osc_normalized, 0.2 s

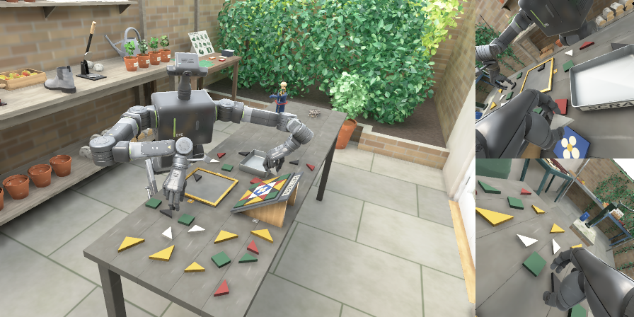R 524 -165 53, -1 1 -100, 78 -62 -1, 44, tips 15 17 125, 24 77 126, 6 76 126, -10 40 66, -21 39 59. L 455 304 80, 0 1 -100, 44 90 1, 22, tips 15 -28 124, 24 -65 125, 6 -64 125, -10 -41 58, -21 -40 53. Base. Camera 1507 -431 823, -78 40 -48, 42 90 7

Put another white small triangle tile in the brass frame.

[0.212, -0.156, -0.002, -0.004, 0.003, -0.553, 0.06, 0.000, 0.000, 0.000, 0.000, 0.000, 0.000, 0.000, 0.000, 0.000, 0.000, 0.000, 0.000, 0.000, 0.000, 0.000, -0.077, -0.361, 0.003, 0.000, 0.000, 0.098, 0.85, 0.000, 0.000, 0.000, 0.000, 0.000, 0.000, 0.000, 0.000, 0.000, 0.000, -0.005, -0.009, 0.000, 0.000, 0.000, 0.000, 0.000, 0.000]
